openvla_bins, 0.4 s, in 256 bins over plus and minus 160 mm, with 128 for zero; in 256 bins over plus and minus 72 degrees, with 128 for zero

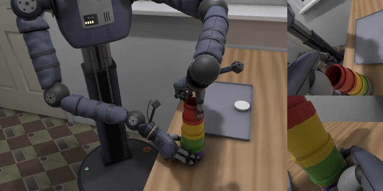R 166 190 1029, 87 28 40, 19 56 -81, 74, tips 14 1 125, 24 90 126, 7 91 125, -10 43 56, -22 42 51. L 154 33 916, 8 81 58, 25 55 -80, 81, tips 16 2 125, 24 -95 126, 6 -95 126, -10 -40 62, -21 -39 56. Base. Camera 792, -8 -81 -59

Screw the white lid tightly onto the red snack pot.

128 128 128 128 128 128 158 128 128 128 128 128 128 128 128 128 128 128 128 128 128 128 128 124 126 128 128 128 214 128 128 128 128 128 128 128 128 128 128 128 129 128 128 129 128 128 128
